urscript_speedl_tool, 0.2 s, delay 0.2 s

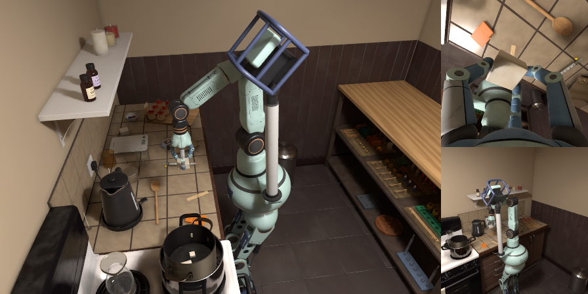R -182 884 1159, 0 100 -4, -16 4 99, 49, tips 0 -48 148, 18 16 147, -20 16 147. Base. Camera 2034, -1 57 82, 100 2 0

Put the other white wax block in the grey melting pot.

speedl(in_tool([-0.004, -0.236, -0.012, 0.06, 0.01, -0.04]), a=5)
rq_move(194)
set_thumb([0.000, 0.000, 0.000])
set_index([0.000, 0.000, 0.000])
set_middle([0.000, 0.000, 0.000])
set_base([0.000, 0.000, 0.00])
